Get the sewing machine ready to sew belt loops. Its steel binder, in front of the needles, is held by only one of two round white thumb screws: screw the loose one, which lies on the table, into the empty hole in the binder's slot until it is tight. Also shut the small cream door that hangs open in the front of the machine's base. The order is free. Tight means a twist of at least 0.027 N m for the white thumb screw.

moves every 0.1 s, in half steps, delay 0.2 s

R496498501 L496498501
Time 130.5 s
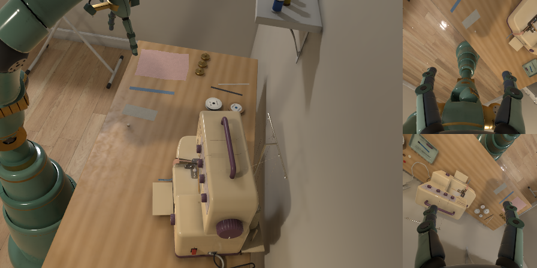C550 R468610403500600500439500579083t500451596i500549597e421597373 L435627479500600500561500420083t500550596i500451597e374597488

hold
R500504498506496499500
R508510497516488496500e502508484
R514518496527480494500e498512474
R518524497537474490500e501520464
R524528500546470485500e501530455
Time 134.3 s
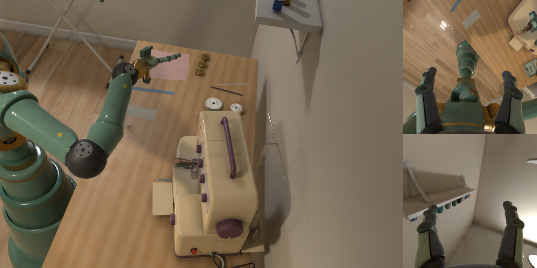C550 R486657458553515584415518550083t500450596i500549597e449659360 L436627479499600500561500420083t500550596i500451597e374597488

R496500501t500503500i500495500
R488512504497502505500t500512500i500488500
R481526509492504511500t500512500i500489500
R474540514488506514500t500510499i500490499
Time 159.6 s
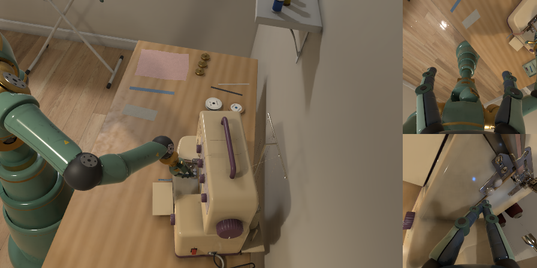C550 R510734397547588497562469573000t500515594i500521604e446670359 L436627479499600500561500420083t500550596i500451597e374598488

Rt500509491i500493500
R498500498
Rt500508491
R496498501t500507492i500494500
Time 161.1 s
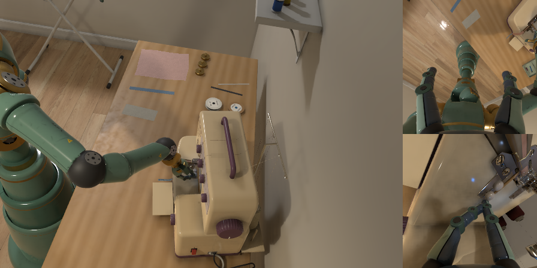C550 R512736398547588497562469572000t500514592i500521604e448671362 L436627479499600500561500420083t500550596i500451597e374597488

R485498521t500509492i500494499
R489498518t500508493i500497500
R484498502t500508492i499500500
R481498485t500508491i500498500
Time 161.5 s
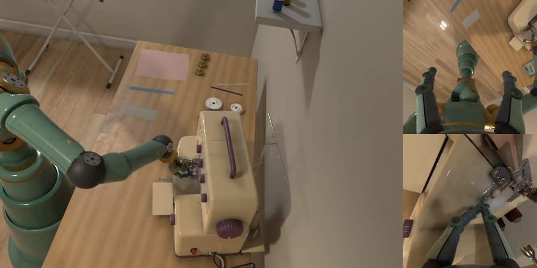C550 R509736400547588498562469572000t500512593i500518604e448671362 L435627479499600500561500420083t500550596i500451597e374597489

R498498472t500507493i500497500
R520498473t500507493i500496500 L494498499
R525498490t500506494
R516498510t500505495i500497500
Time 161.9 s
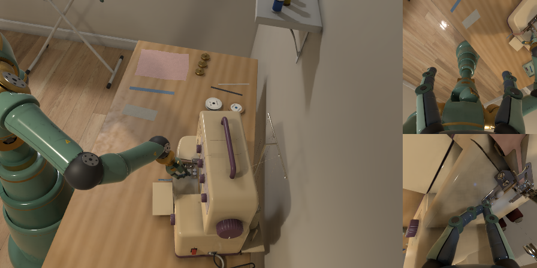C550 R507736400547588498562469572000t500514591i500522604e447670360 L436627479499600500561500420083t500550596i500451597e374597488

R502498514
R492496511
R484498513i500496499
R480498517500498500500i500495499
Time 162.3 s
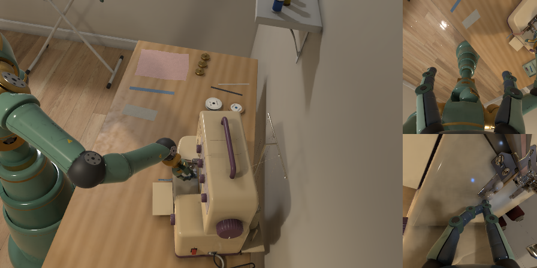C550 R512736398547588498562469572000t500513592i500521604e448671362 L436627479499600500561500420083t500550596i500451597e374597489

R483498521t500506494i500495498
R488498516i500498499
R484500502i500502500
R481500483i500499500
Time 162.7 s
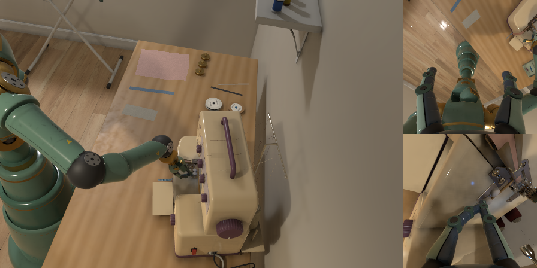C550 R509736401547588498562469572000t500511592i500517604e448671362 L435627479500600500561500420083t500550596i500451597e374597489

R498498472
R518496473
R525498490
R518498509
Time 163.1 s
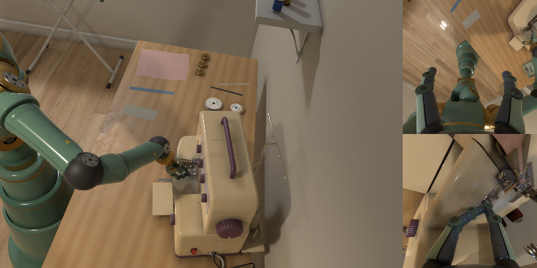C550 R507736399547588498561469573000t500514590i500521604e447670359 L435627479499600500561500420083t500550596i500451597e374597488

R502498516
R492496511
R484498513
R482498517i500496499
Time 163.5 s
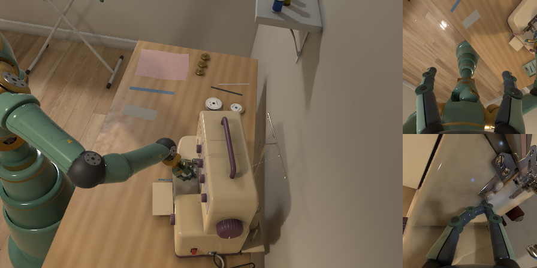C550 R512736398547588498562469572000t500514590i500520604e448671362 L436627479499600500561500420083t500550596i500451597e374597489

R485498521i500495499 L496500503
R488498516i500493499
R484498500i500493499
R481498483i500495499 L496498499
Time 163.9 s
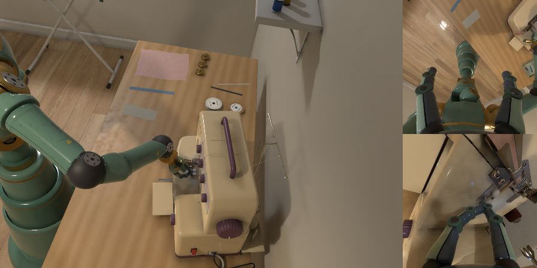C550 R509736401547588498561469572000t500514590i500518603e448672362 L435627479499600500561500420083t500550596i500451597e374597489

R498498472i500498500
R520498473
R525498490
R516498510i500496499
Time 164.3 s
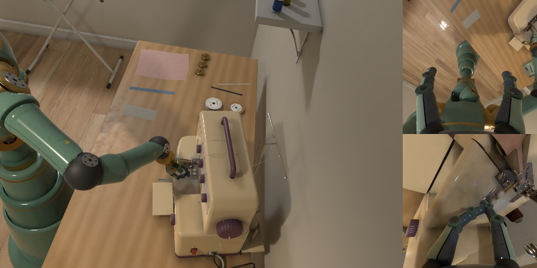C550 R507736399547588498561469573000t500515589i500519603e446670359 L435627479499600500561500420083t500550596i500451597e374597488

R502498514
R492496511
R486496512i500496500
R484498515i500496500
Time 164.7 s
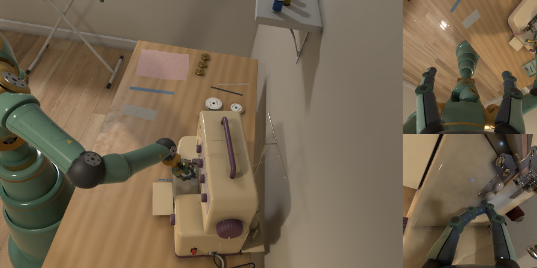C550 R512736398547588498561469573000t500515589i500520603e447672362 L436627479499600500561500420083t500550596i500451597e374597489

R487498518t500504497i500494500
R488498516i500493500
R484498500
R481498483i500496500
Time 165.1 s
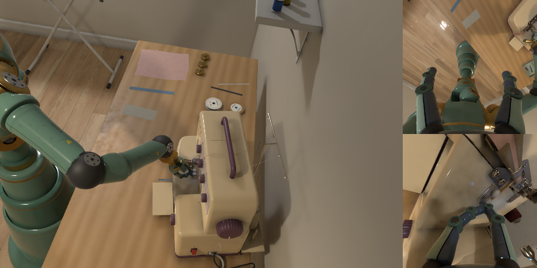C550 R509736401547588498561469572000t500514590i500518603e447672362 L435627479499600500561500420083t500550596i500451597e374597489

R498498472i500496499
R520498473i500497500
R525498490
R516498510i500497500
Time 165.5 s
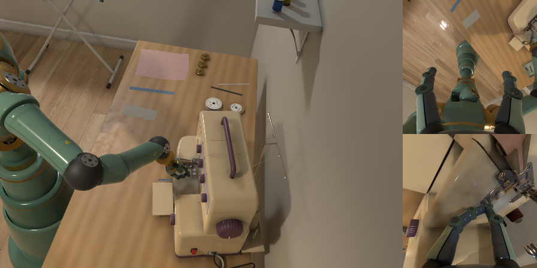C550 R507736399547588498561469573000t500515589i500520603e446670359 L435627479499600500561500420083t500550596i500451597e374597488

R502498514
R492498511
R484498513t500503497i500495500
R482498517i500495499
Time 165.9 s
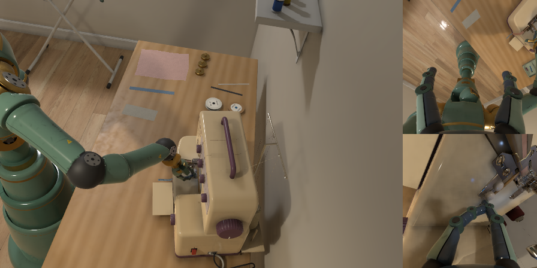C550 R512736398547588498561469573000t500515589i500521604e447672361 L436627479499600500561500420083t500550596i500451597e374597489

R485498521i500494499
R488498516i500492498
R484498500i500492499
R481500483i500496500
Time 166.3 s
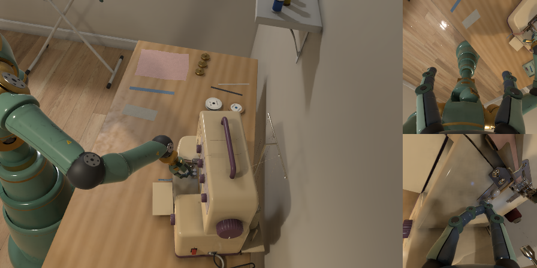C550 R509736401547588498561469572000t500514590i500518603e447672362 L435627479499600500561500420083t500550596i500451597e374597489

R498498472i500498500
R518496473
R523498492i500497500
R518498509
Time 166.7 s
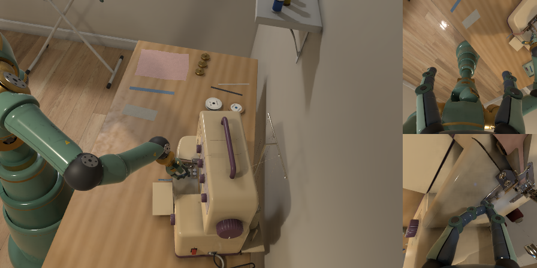C550 R507736398547588498561469573000t500515589i500520603e446671359 L435627479499600500561500420083t500550596i500451597e374597488

R504498514
R492498511
R484498513i500495499
R480498517i500495500
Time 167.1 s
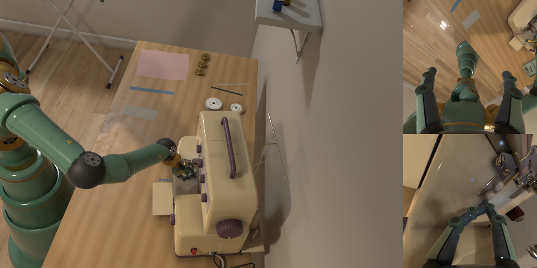C550 R512736398547588498562469572000t500515589i500521603e447672362 L436627479499600500561500420083t500550596i500451597e374597489

R485498521i500495500
R488498516i500494500
R484498500i500493499
R481498483i500496499
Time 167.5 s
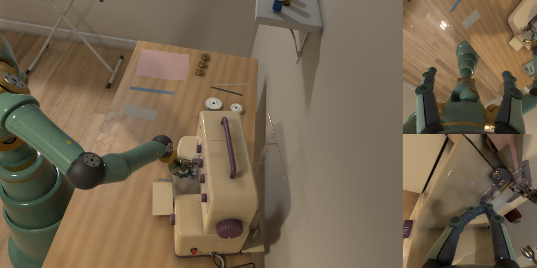C550 R509736401547588498561469572000t500514590i500518603e447672361 L435627479499600500561500420083t500550596i500451597e374597489

R500498472i500497499
R518498471i500498500
R516498483i500497500
hold
